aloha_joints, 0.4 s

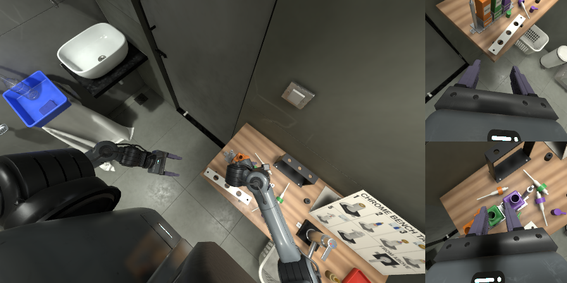R joints 25 13 -62 98 -57 -101 -38, 418 -40 1075, 54 -28 -79, -45 -89 1, 37. L joints -60 29 19 129 -49 -10 -172, 188 242 1079, 42 -57 -71, -82 -57 -2, 66. Torso joints 712. Base. Camera 200 35 1816, 24 21 -95, 66 -76 0
[-1.040, 0.498, 0.332, 2.245, -0.851, -0.166, -3.009, 0.70, 0.435, 0.232, -1.089, 1.707, -0.988, -1.771, -0.659, 0.39, 0.712, 0.000, 0.000, 0.000]

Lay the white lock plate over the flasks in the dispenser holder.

[-0.770, 0.648, -0.051, 2.141, -0.718, -0.265, -3.010, 0.70, 0.712, 0.593, -1.347, 1.992, -1.054, -1.340, -0.742, 0.39, 0.711, 0.000, 0.000, 0.000]
